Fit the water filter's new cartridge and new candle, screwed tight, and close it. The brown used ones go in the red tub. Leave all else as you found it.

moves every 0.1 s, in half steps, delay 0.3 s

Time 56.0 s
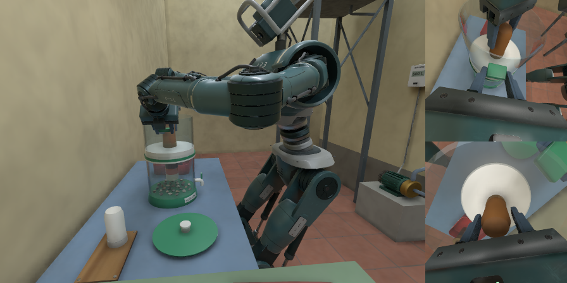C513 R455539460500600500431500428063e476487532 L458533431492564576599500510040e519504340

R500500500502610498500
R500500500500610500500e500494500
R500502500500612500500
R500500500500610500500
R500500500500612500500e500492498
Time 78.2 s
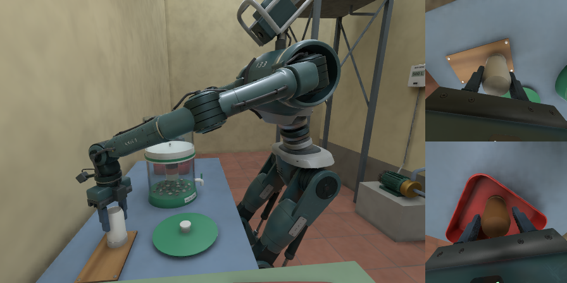C513 R446595530500600500430500429068e499505570 L428593385500600500539500592051e497512373

R500422500 L500482500500492500500
R500402498500500500497 L500462500500484500500
R501396490496504500500e518460520 L498438500500474500500
R504406482488510499500e514464516 L498422500500466500500
R505420476480516496500 L500414502500462500500
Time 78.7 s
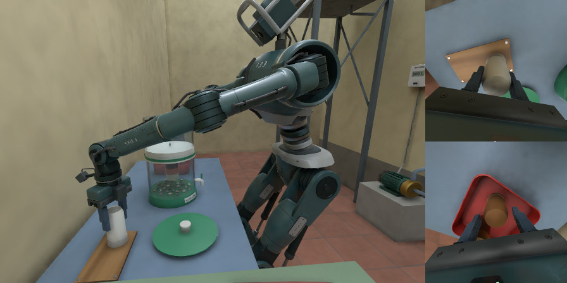C513 R446583530500600500430500429068e502499573 L428591385500600500535500594051e497510371

R505430470475520493500 L502414504500462500500
R506436466471522493500 L503416506500462500500
R506438464471524493500 L503418510500462500500e502454486
R506436464471524491500 L504418517500462500500e499454492
R506436464469524489500 L506420519500462500500e503458492
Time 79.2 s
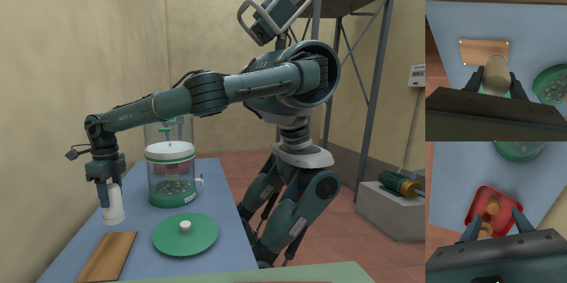C513 R447560524502599484421491439065e507493577 L428570386500600500504500600051e498499364

R506436464469522487500 L508422521500462500500e504462496
R506434464471522487500 L509422525500462500500e502458498
R506436466471522485500 L511426531500464500500
R506434464471520485500 L510424533500462500500
R506434464471520485500 L512424538500462500500
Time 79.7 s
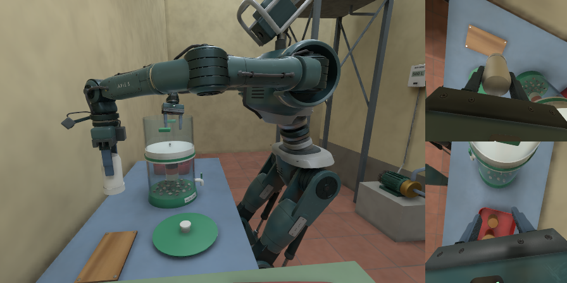C513 R449543515504590457409486461065e510491579 L430549390500600500469500595051e499488362

R508436465472518483500 L514426540500462500500
R508452463470518481500 L514426542500462500500
R505470458472516481500 L514428542500462500500
R504496460479512486500 L514428542500462500500e500458520
R504514466487508491500 L514426540500462500500e499456524
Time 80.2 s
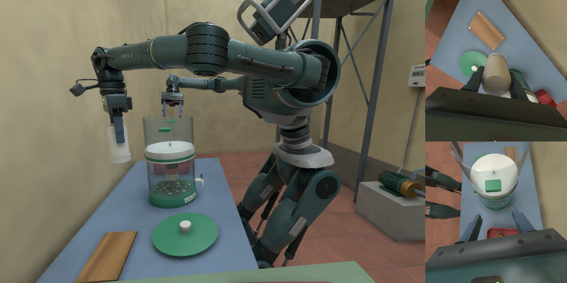C513 R451525504506573432402493484065e511491580 L434527401500600500436500577051e498478364

R503518476492504495500 L514426540500462500500e499458526
R501510488 L514430540500464500500
R501504494 L510442533500470500500
L508458523500480500500
R500502498 L505478513500490500500
